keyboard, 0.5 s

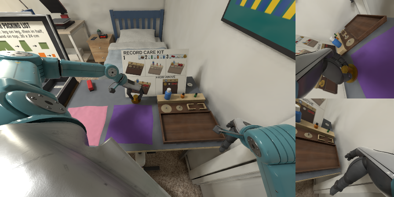R 307 412 164, 0 100 0, 64 -1 76, 96, tips 15 -12 123, 21 106 124, 4 106 125. L -75 496 444, 0 100 0, -98 0 -18, 23, tips 15 -28 124, 21 -66 125, 4 -68 124. Base. Head 40 49. Camera 560, 0 75 66, 100 0 0

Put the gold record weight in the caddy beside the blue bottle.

L> d122 r19 s30 e12 x15
